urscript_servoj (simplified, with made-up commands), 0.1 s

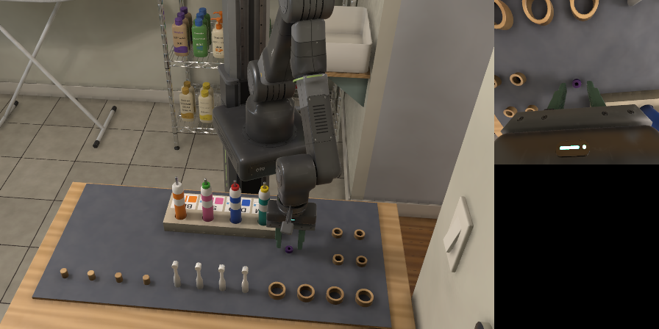R joints 7 42 97 0 40 18, 498 -119 37, 0 0 -100, -43 -90 0, 40. Torso joints 504. Base. Camera 1273 -495 1026, -72 25 -65, 33 94 0
servoj([0.1211, 0.7367, 1.6978, 0.0029, 0.7057, 0.3222])
rq_move(163)
set_torso([0.504])
set_base([0.000, 0.000, 0.0000])

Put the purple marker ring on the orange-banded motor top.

servoj([0.1209, 0.7610, 1.7013, 0.0030, 0.6782, 0.3221])
set_base([0.000, 0.000, 0.0002])
